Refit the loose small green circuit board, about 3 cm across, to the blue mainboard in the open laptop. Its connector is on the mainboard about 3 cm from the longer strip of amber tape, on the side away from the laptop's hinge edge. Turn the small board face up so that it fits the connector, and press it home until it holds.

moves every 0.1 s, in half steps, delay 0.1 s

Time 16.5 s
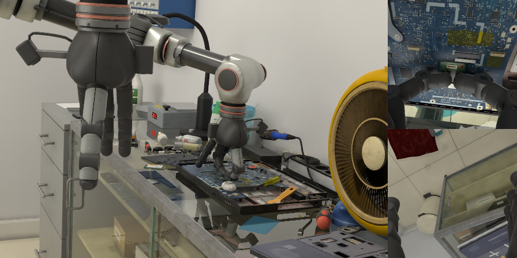C511 R476542436500600500500500600126t500425645i523574647m500574647r477574647e396461414 L525594608498600504541505409003t500512627i523406636m500491629r477403634e462520656

Lt500513502i500492493m500487502
Li500494495r500496497
Lr500496496
Lt500504500
hold
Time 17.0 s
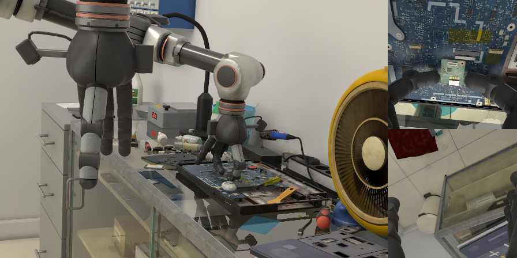C511 R476542435500600500500500600126t500425645i523574647m500574647r477574647e395461414 L525593608499600503541503409027t500523629i523397629m500478631r477399631e462520657

hold
hold
L500504500
L500512500
L500512500t500494500m500506499
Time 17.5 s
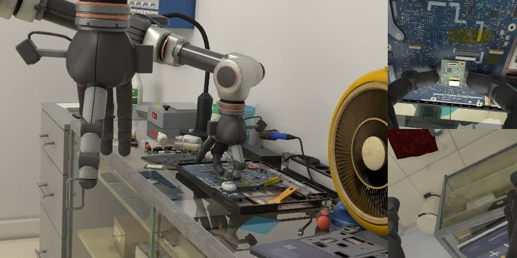C511 R476542435500600500500500600126t500425645i523574647m500574647r477574647e395461414 L525594608499600503541503409029t500524629i523397629m500478631r477397629e462520656

L500506500
hold
Lm500499500
Lt500501500i500501501m500502499r500501501
Li500505504m500503499r500503503
L501502502i500506505r500504504
L501498502i500506505r500506505
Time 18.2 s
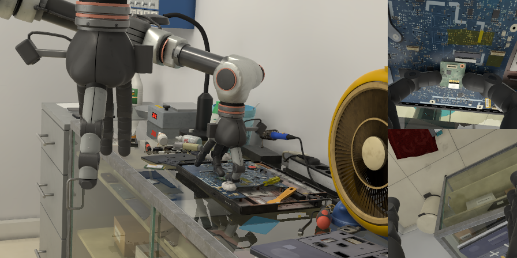C511 R476542435500600500500500600126t500425645i523574647m500574647r477574647e395461414 L525595608499600503541503409021t500520628i523398630m500481630r477398630e461520656

L500496500i500505504
Lt500499500i500504503m500503499r500502502
Lr500503502
hold
Lt500498499i500502501r500502501
L502500499t500499500i500501501m500501500r500499499
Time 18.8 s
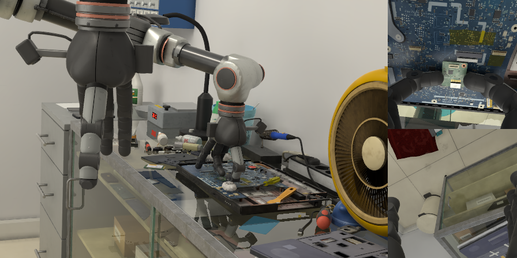C511 R476542435500600500500500600126t500425645i523574647m500574647r477574647e395461414 L525594608499600503541503409021t500521629i523406636m500483630r477406636e462520656

L502502499t500500499i500499500m500499500r500498499
L500504500t500501500
Lt500502500m500498500
Lt500503500i500503502m500497500
Lt500504500i500505503m500497500
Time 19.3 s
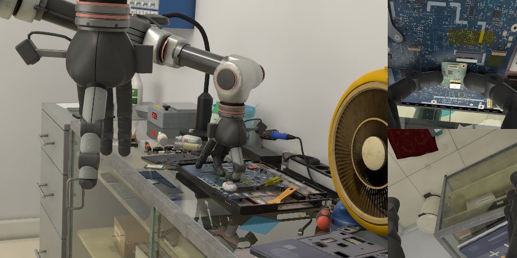C511 R476542435500600500500500600126t500425645i523574647m500574647r477574647e395461414 L525595608499600503541503409022t500522629i523404635m500482630r477403634e462520656

Lt500505500m500497500
Li500501500
Lt500504501i500500499
Lt500501501
L500492500t500505501i500498499m500495500r500498498
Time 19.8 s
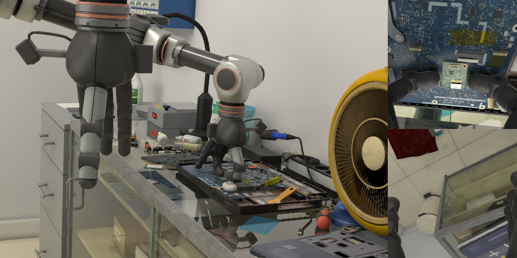C511 R476542435500600500500500600126t500425645i523574647m500574647r477574647e395461414 L525595608499600503541503409030t500526628i523405635m500479630r477403635e462520656

L500478500t500506501i500495496m500494500r500496497
L500464500t500504500i500494496
L499456498499500498500t500507502i500495496m500491502
L497446500t500509507m500488508r500496496
L494434500t500508507m500490508r500496496
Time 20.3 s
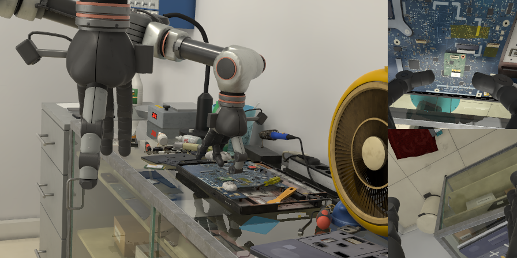C511 R476542435500600500500500600126t500425645i523574647m500574647r477574647e395461414 L525588608500600503541503409042t500531629i523399631m500472631r477402633e462517658

L489428496497500500500t500505505i500499499
L485430494
L485442494
L486460493498500501500
L489476496
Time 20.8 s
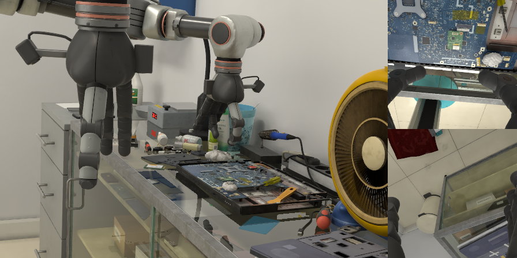C511 R475542436500600500500500600126t500425645i523574647m500574647r477574647e395461414 L522569607501600501541501409060t500539637i523398629m500462639r477402633e462509664

Lt500501500
Lt500501500
Lt500500501
hold
hold
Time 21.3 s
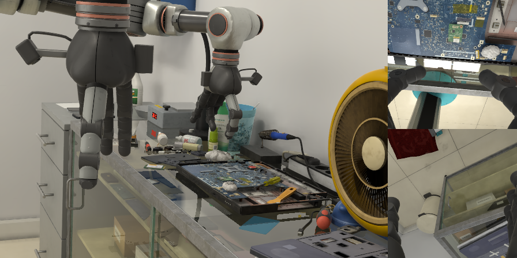C511 R476542436500600500500500600126t500425645i523574647m500574647r477574647e395461414 L520566606500600500541500409061t500540637i523398629m500462639r477402633e462508665

hold
hold
Lt500500499
hold
hold
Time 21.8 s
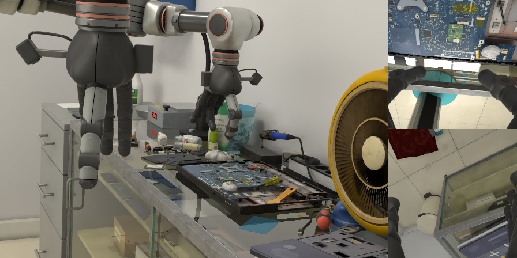C511 R476542435500600500500500600126t500425645i523574647m500574647r477574647e395461414 L520566606500600500541500409060t500540638i523398629m500462639r477402633e462508664

done
